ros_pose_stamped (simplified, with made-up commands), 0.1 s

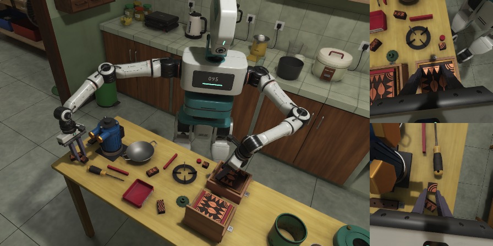R 418 -632 46, 8 15 -98, 90 -44 0, 29. L 463 83 98, -16 -34 -93, -90 44 0, 66. Base. Camera 1266 -99 1056, -76 -1 -65, -8 99 7
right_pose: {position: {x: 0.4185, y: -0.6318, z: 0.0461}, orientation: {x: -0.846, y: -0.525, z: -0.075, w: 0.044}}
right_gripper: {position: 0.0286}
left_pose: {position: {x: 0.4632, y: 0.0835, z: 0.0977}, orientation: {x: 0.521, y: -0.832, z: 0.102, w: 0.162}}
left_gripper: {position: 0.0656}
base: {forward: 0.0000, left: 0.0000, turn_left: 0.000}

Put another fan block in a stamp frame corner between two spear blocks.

right_pose: {position: {x: 0.4187, y: -0.6317, z: 0.0826}, orientation: {x: -0.847, y: -0.525, z: -0.075, w: 0.045}}
right_gripper: {position: 0.0002}
left_pose: {position: {x: 0.4614, y: 0.0894, z: 0.1135}, orientation: {x: 0.533, y: -0.823, z: 0.107, w: 0.164}}
